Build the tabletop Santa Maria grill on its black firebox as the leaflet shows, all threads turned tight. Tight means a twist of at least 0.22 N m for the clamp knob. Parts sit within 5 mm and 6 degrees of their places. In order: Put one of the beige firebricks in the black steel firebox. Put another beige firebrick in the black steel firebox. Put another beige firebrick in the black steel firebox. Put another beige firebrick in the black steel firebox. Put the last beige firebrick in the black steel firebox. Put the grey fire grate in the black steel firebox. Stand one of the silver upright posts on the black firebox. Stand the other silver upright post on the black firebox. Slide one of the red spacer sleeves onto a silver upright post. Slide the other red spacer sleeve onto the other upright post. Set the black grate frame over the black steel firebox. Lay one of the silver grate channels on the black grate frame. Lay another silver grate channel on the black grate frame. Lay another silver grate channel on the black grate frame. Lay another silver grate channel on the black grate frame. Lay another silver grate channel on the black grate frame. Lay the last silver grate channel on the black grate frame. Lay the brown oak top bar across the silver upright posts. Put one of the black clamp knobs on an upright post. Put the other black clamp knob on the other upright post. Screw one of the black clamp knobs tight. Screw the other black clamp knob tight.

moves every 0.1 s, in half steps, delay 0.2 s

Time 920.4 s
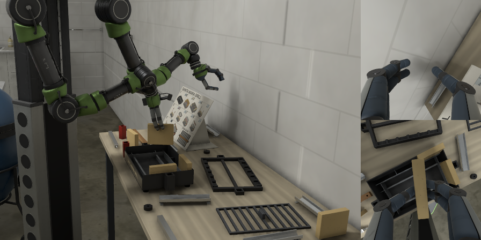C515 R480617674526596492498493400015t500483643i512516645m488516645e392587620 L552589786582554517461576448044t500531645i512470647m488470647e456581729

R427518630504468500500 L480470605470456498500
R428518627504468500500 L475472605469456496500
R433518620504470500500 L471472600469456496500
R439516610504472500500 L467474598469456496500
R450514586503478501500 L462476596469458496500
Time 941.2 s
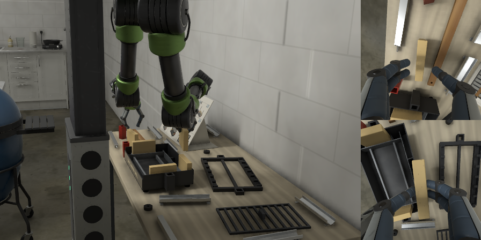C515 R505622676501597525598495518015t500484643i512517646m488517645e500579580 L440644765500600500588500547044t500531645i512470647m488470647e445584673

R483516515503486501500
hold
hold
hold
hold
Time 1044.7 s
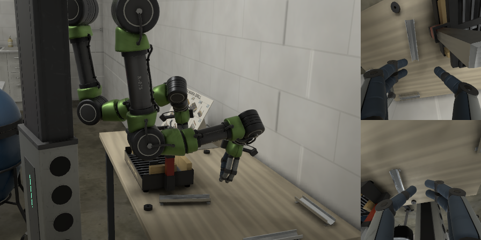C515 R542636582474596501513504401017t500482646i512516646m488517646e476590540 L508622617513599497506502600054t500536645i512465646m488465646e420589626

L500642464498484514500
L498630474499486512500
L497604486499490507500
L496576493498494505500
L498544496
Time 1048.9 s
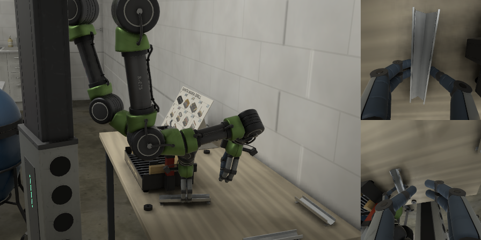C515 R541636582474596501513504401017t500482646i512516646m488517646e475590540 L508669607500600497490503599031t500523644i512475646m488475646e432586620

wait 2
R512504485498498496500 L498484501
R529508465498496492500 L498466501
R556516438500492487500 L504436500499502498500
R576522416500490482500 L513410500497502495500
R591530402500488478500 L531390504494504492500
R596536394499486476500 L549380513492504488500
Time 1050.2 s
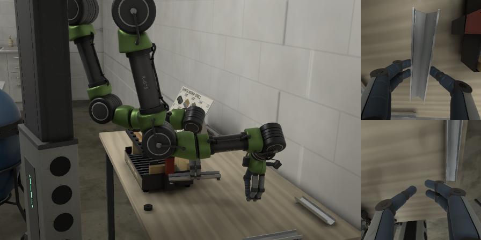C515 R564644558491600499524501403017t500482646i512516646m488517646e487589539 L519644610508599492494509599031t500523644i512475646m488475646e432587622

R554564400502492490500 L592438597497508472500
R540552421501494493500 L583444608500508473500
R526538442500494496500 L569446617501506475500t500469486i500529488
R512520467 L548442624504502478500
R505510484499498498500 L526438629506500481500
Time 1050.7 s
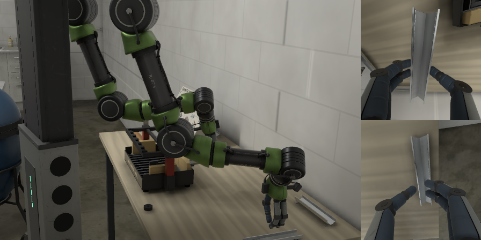C515 R578657538498600500530500405017t500482646i512516646m488517646e499585533 L538631625524596486502514599031t500523644i512475646m488475646e438585626

L495430626509496486500
L466428621512494492500
L438428611511492499500
L417430601511490503500
R496496500 L403434590509488509500
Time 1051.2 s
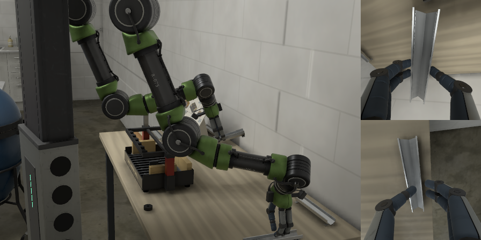C515 R580660534499600500532500405017t500482646i512516646m488517646e502584532 L543619649534593490503510599031t500524644i512475646m488475646e439585632

L389440582508486512500
L381448575506484515500
L373458572504484516500
L370468571500484518500
L367480569498484519500
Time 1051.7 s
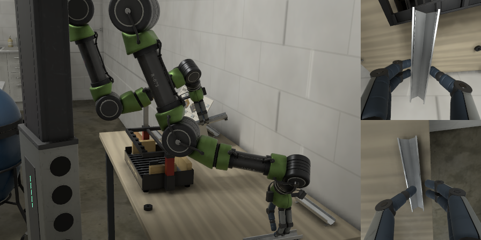C515 R580660534499600500532500405017t500482646i512516646m488517646e502584532 L525607667530595498496504600031t500524644i512475646m488475646e431587635

L366494567497484520500
L366510562498482521500
L366528553494480523500
L369546543492480524500
L381560523491480522500
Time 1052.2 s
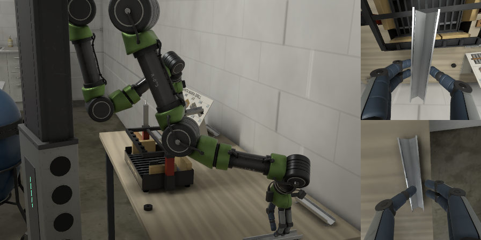C515 R580660534499600500532500405017t500482646i512516646m488517646e502584532 L500603680519598500485503599031t500524644i512475646m488475646e421589635

L397566506490482521500
L422558493493486517500
L446546487493490513500
L469528489497494508500
hold
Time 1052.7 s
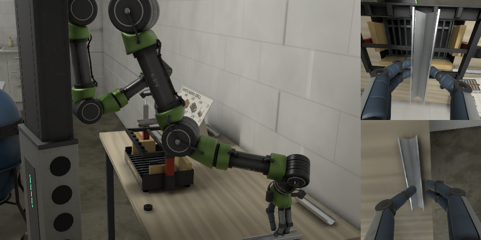C515 R579660534499600500532500405017t500482646i512516646m488517646e502584532 L478614685505600496472506596031t500524644i512475646m488475646e410590632

hold
hold
hold
hold
hold
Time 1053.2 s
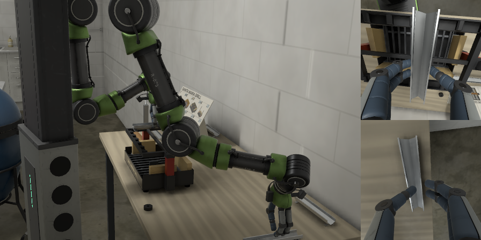C515 R580660534499600500532500405017t500482646i512516646m488517646e502584532 L475618683502600494469506595031t500524644i512475646m488475646e408590630

L496506497497500499500
L498514496
L496528497
L497536499497500499500
L497538499t500470486i500529487m500530487
L497536499
L497528499
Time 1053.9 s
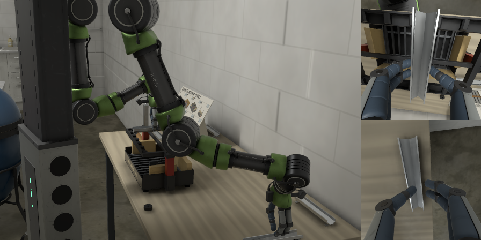C515 R580660534499600500532500405017t500482646i512516646m488517646e502584532 L475622683502600493469507595031t500524644i512475646m488475646e407590630

L497522499
L497514499
hold
hold
hold
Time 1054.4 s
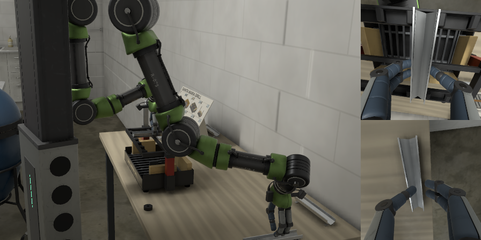C515 R579660534499600500532500405017t500482646i512516646m488517646e502584532 L475627683502600492469508595031t500524644i512476646m488476646e406590629

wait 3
R498512501
R500524500501500497500
R498538501
R498542501t500502499i500498500m500498500
R497540499t500506498i500496499m500497499
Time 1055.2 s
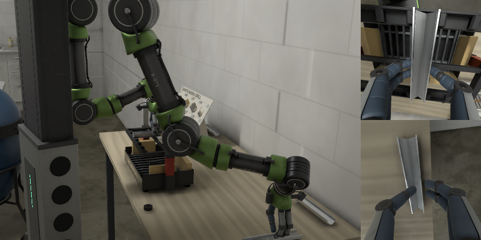C515 R580662534500600500532500405017t500482646i512516646m488517646e503584532 L475627683502600493469508595031t500524644i512476646m488476646e406590629

R497530499t500502500i500498500m500498500
R497518499t500506498i500496499m500496499
Rt500498501i500501501m500500501
R498502501t500498501
Rt500501501i500497501m500498501 Lt500477492i500522492m500523492
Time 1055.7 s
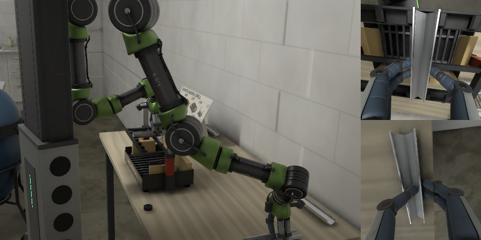C515 R580668534500600500532500405008t500488644i512513646m488513646e505583531 L475627682502600493469508595031t500524644i512476646m488476646e406590629

Rt500504500i500495500m500495500 Lt500492498i500508498m500508498
Rt500505500i500494500m500495500 Lt500501500i500499500m500499500
Rt500505500i500494500m500495500 L498502501t500502500i500498500m500498500
Rt500505500i500495500m500495500 Lt500502500i500497500m500497500
Rt500501500i500498500m500497500
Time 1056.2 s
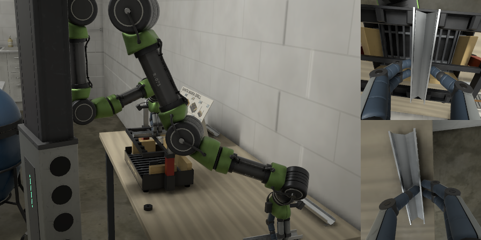C515 R580669534501600500532500405003t500489645i512509647m488510647e505583531 L475627682502600493469508595035t500526645i512474646m488474646e406590629

Rt500506497i500494497m500496498 Li500499500
Rt500508497i500492497m500494498 Lt500501500m500499500
Lt500502500i500499500m500499500
hold
Rm500494497 Lt500502501m500499500
Rt500506497
hold
R497498499 L497496499
R497484499 L496484500
R496466502 L496468502
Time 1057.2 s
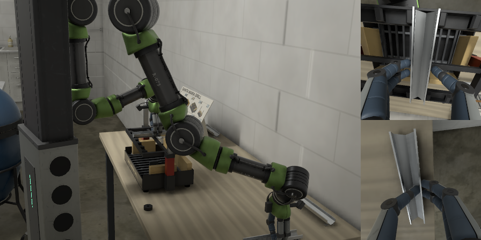C515 R580669534500600500531500405000t500491645i512508648m488508647e505583531 L475627683502600492469508595042t500530645i512471646m488471646e406590629

R497436511 L492450506499496498500
R496410527497500499500t500508497i500493497m500494498 L485438514495494496500t500496500i500504500m500504500
R489396557496498500500 L459446539490486489500t500488500i500511500m500512500
R478394588494496501500t500510496i500492496m500493497 L434458563487478484500t500488500i500511500
R467402611494494501500 L410472582489470483500t500496499i500503500m500503500
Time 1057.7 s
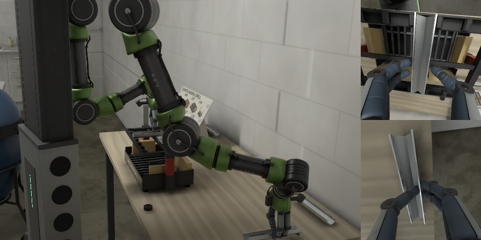C515 R580662535501600500531500405000t500491645i512507647m488508647e502584532 L474621683503600492468509594041t500529646i512472646m488471646e407590630

R459412627493494499500t500511495i500491496m500491496 L398478591494464485500t500485494i500512496m500511496
R453422632493494499500 L402480584500462491500t500496499i500502499m500503499
R450430636493496499500t500513494i500489495m500490495 L413482572504464495500t500486495i500511497m500511497
R448436635496496500500 L436486551504470500500t500505503i500498502m500498502
R444440637496496500500 L459492530505478502500t500497500i500503500m500503500
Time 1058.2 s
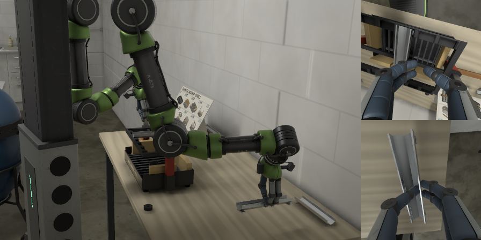C515 R574644555501600495534495406000t500491645i512507647m488507647e493587539 L460615697515598488453518586010t500512643i512486644m488485645e407590629

R442444636497496499500t500515493i500487494m500489495 L478496514504486503500t500508503i500495502m500495502
R438448638496496497500 L491498505503492501500
R435452637496496497500t500516492i500486493m500487494
R431456637
R428458636497498499500t500518491i500485493m500486494
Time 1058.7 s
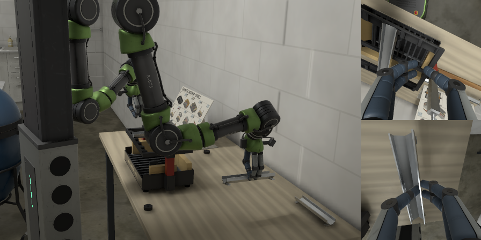C515 R564632581502600491537490408000t500492645i512507647m488507646e488588544 L452613704516598493440516579013t500515645i512485646m488485646e407590630

R425462635499498498500
R423464634499498498500t500519490i500484492m500485493
R419468631
R416468629501500497500t500520489i500482491m500484492
R413470628t500521489m500483492
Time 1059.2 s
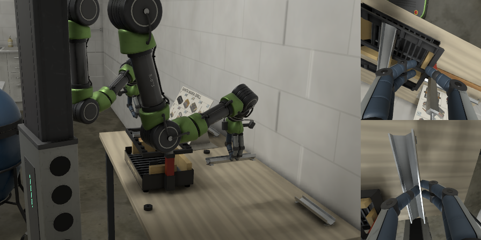C515 R551625607504599488538487409000t500492645i512506647m488507647e486588550 L452613704516598493440516578017t500517645i512483646m488483646e407590630

R409472625501502497500t500522488i500481490m500482491
R404472624504502498500
R399472619t500523487i500480490m500481491
R395474615504504500500
R391476612506504499500t500525486i500479489m500480490
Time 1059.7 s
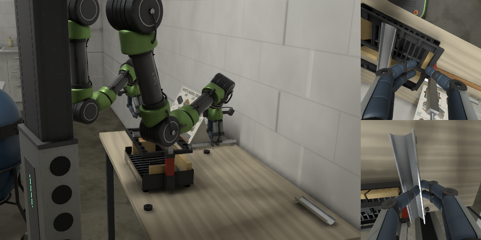C515 R535620632505599487538486408000t500492645i512506647m488507646e485586559 L452613704516598493440516578017t500517645i512483646m488483646e407590630

R388476607507504501500
R381478601509504500500t500526484i500478488m500479489
R377480593510504502500
R368486581511506503500t500527483i500477487m500478488
R365492569512506505500
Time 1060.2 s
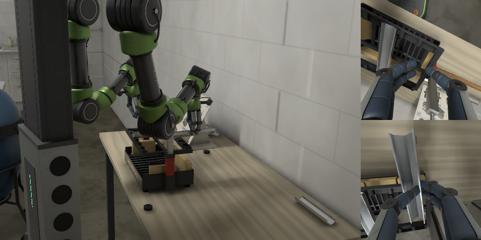C515 R514615654506599490535489407000t500492645i512506647m488506647e482584568 L452613704516598493440516578017t500517645i512483646m488483646e407590630

R366504546514506506500t500528482i500476486m500477487
R377514523515504508500
R402520501513504507500t500529481i500474485m500476486
R431520488510502506500
R461514486t500531479i500473484m500475485
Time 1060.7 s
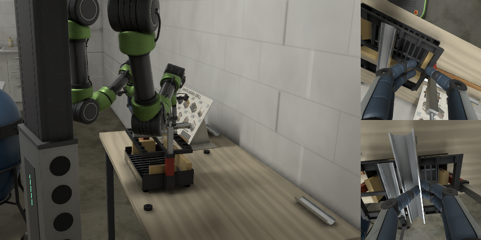C515 R489615667503600497532496405000t500492645i512506647m488506646e475584571 L451614704516598493440516578017t500517645i512483646m488483646e407590630

R482508491504500503500
hold
R498500496501500502500
hold
L498498496
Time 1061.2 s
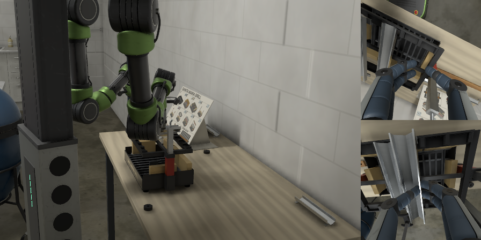C515 R480618666500600501531501405000t500492645i512506647m488506646e473586566 L452613704516598493440516578017t500517645i512483646m488483646e407590630

hold
hold
Rm500474485
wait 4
R500496496 L499498494
L501498493
hold
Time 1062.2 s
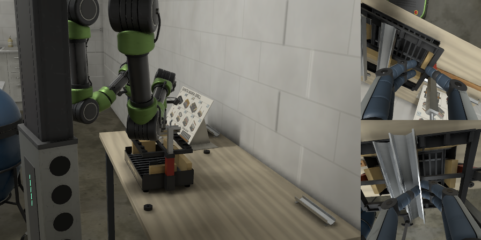C515 R480618666500600501531501405000t500492645i512506647m488506646e473586566 L451613704516598493440516578017t500517645i512483646m488483646e407590630

R500498496
hold
hold
R500498496503500501500
R500500496507500501500
R502500495510502502500
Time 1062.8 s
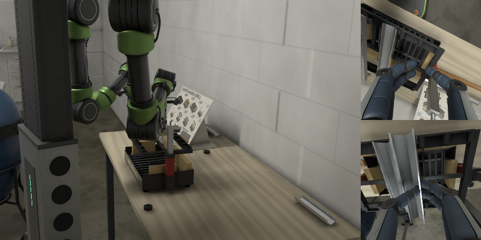C515 R480618666500600501531501405000t500492645i512506647m488506646e473586566 L452613704516598493440516578017t500517645i512483646m488483646e407590630

R501502493511502503500
R501504493511502503500
R501508493511500503500
R502518495 L499498498
R500528496505500502500
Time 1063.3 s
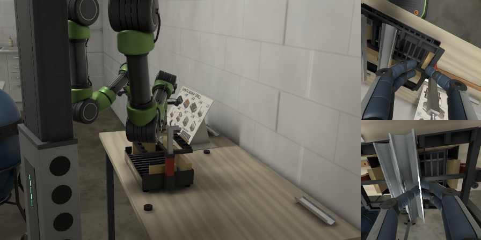C515 R481619665498600507531507405000t500492645i512506647m488506646e472587563 L452613704516598493440516578017t500517645i512483646m488483646e407590630

R500536496
R501536497
R501530497
R501524497
R498516496
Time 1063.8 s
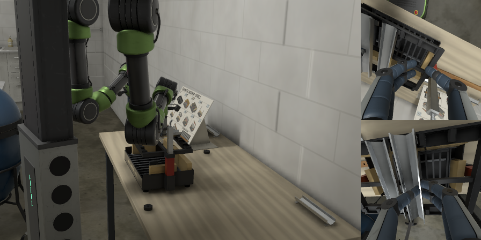C515 R481624665497599510531510405000t500492645i512506647m488506646e472588559 L452613704516598493440516578017t500517645i512483646m488483646e407590630

hold
hold
hold
hold
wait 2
Rt500517491i500485493m500486493
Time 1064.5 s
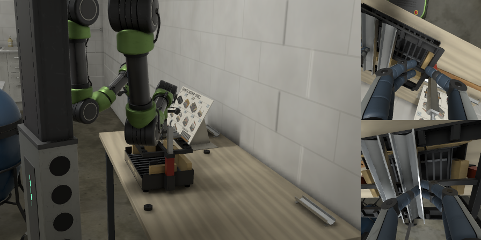C515 R481627665497599510530511405000t500492645i512506647m488506646e472588559 L452613704516598493440516578017t500517645i512483646m488483646e407590630

Rt500500501i500499500m500499500
Rt500499500i500501500m500501500
Rt500498500i500503500m500503500
Rt500497499i500504500m500504500
Rt500494499i500509499m500508499
Rt500493500i500507500m500506500
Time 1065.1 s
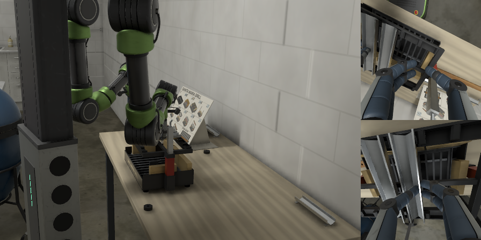C515 R481627665497599510530510405002t500489646i512508647m488509647e472588559 L452613704516598493440516578017t500517645i512483646m488483646e407590630

Rt500496500
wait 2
R501492497 L495498498500496500500
R500478496 L487500502500490500500
R503460492 L469504514501480497500
R507440487503500501500 L445508528501468497500
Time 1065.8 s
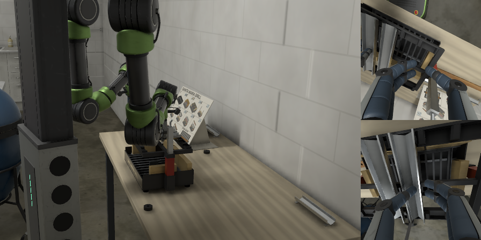C515 R481627665497599510530510405015t500483645i512516647m488515647e472588559 L452613704516598493440516578017t500517645i512483646m488483646e407590630

R526432476505502502500t500499500m500502500 L426512540503460496500
R552430457506504504500 L419514544503458496500
R579438444506508504500i500501500m500501500 L430512538503464496500
R599450435505512502500 L450508526503472496500
R608464431500518500500 L472504515504482498500
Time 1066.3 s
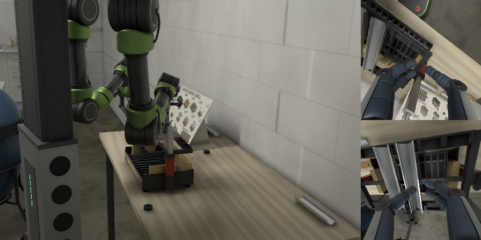C515 R484617663496599512530513405016t500482645i512516647m488516647e473588558 L442615709519598497426517565017t500517645i512483646m488483646e407590629

R611478427495522498500
R603490429489526497500
R589498436484528495500
R566504448484526495500
R541506466487522496500
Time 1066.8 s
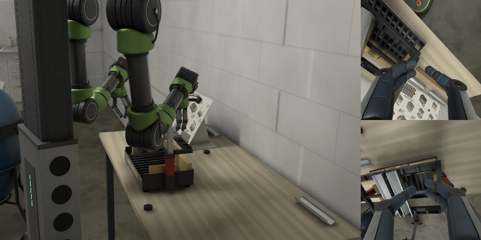C515 R504611650497599513519513403017t500482645i512517647m488516647e475589553 L436616713521598501419517555017t500517645i512483646m488483646e407590629

R521506480489514497500
hold
hold
R499500498499502498500
hold
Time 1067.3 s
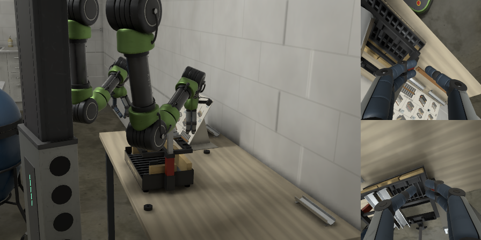C515 R513612643501600504506504400017t500482645i512517647m488516647e476589552 L436617713521598501418517555017t500517645i512483646m488483646e407590629

hold
R499498498
B500501499
B501505498
B503511495
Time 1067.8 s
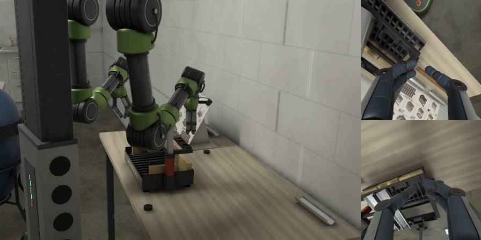C515 R513612643501600504505504400017t500482645i512517647m488516647e476589553 L436617713521598501418517555017t500517645i512483646m488483646e407590629

B504518492
B505525489
B507531486
B509536483
B510540481
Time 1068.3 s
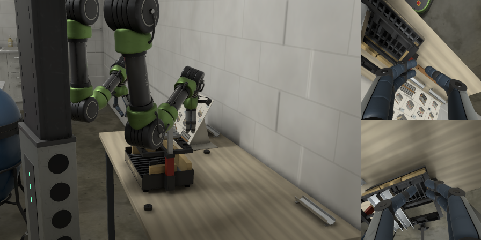C515 R512612647501600504503504400017t500482645i512517647m488516647e473589558 L437616719521598501420517557017t500517645i512483646m488483646e405590636

B510545479
B511550477
B513554475
B514558473
B515561471
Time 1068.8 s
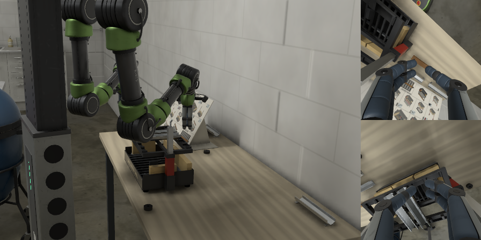C515 R510612662502600504496504400017t500482645i512517647m488516647e464589575 L439616738521598499424517563017t500517645i512483646m488483646e402590658

B515564470
B516566470
B517568469
B517569468
B517569467
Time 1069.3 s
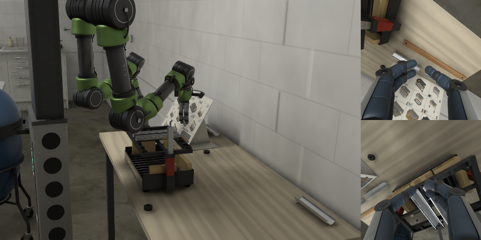C515 R508612684502600503486504401017t500482645i512517647m488516647e454589602 L446617767521598497431517570017t500517645i512483646m488483646e401590690

B517569467
B517569468
B516568469
B516566470
B516563470
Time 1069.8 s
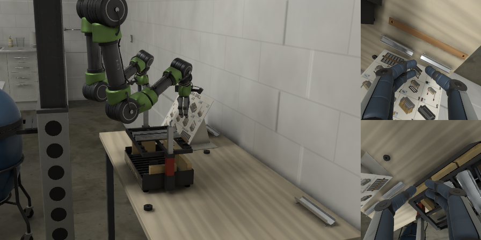C515 R508612708503600503474504403017t500482645i512517647m488516647e445589633 L457617798520598494439517578017t500517645i512483646m488483646e403590727

B515560472
B514557473
B513554475
B512549477
B510545480
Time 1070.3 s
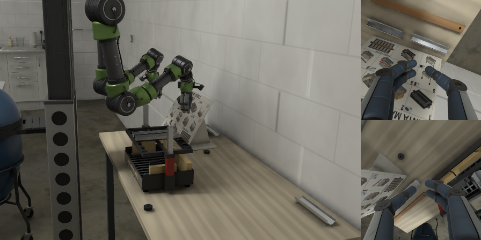C515 R512612730503600503464504407017t500482645i512517647m488516647e441589661 L469617825520598492448517584017t500517645i512483646m488483646e409590759

B509540482
B508534484
B506528486
B505523489
B504517492
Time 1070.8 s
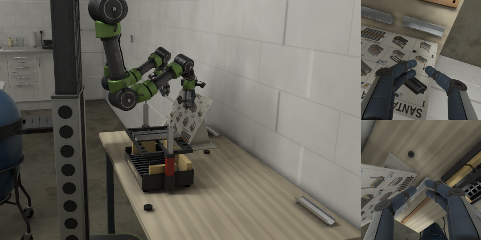C515 R515612745503600502458504410017t500482645i512517647m488516647e440589681 L480617842519598491454517587017t500517645i512483646m488483646e414590781

B502510495
hold
hold
hold
L503478505504498498500
